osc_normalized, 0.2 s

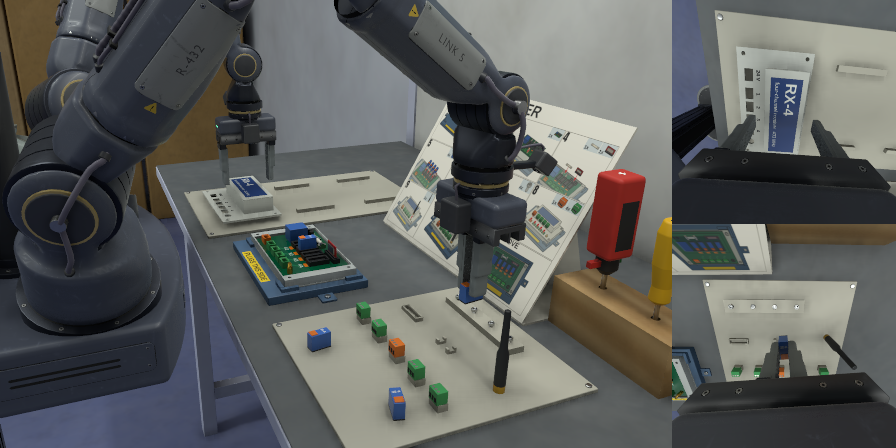R 497 -290 91, 0 -1 -100, 10 -100 1, 12. L 372 327 66, 0 0 -100, 100 1 0, 80. Base. Camera 82 -869 443, 35 86 -37, 93 -37 0

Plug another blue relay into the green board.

[-0.129, 0.339, 0.011, 0.001, 0.002, -0.020, 1.00, 0.001, 0.002, -0.001, 0.000, 0.000, 0.000, -0.45, 0.000, 0.000, 0.000]
